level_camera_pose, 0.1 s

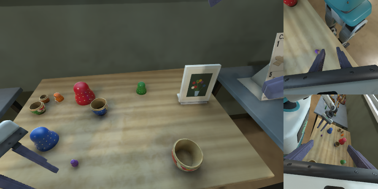R 107 43 142, -78 62 11, -13 -34 93, 128. L -254 386 73, 46 87 -17, -34 0 -94, 43. Base. Head -11 45. Camera 453, 0 71 71, 100 0 0
R527511285422562511487466593128 L436596268546587483466500406043 B500500500 E500500

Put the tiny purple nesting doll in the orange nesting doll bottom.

B500500499
